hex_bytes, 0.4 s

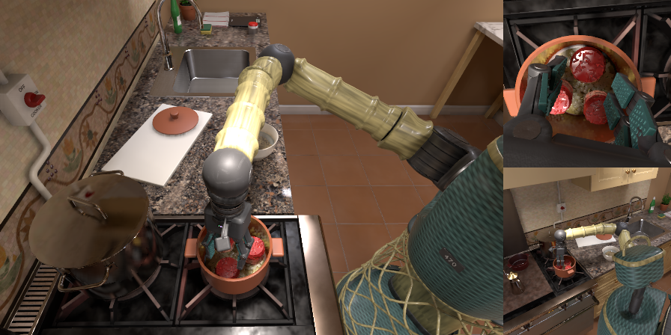R -44 590 303, -4 99 -12, -94 1 35, 61. Base. Camera 1638, 1 72 69, 100 -1 0

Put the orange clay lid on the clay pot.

80380369D80080080073C800800800
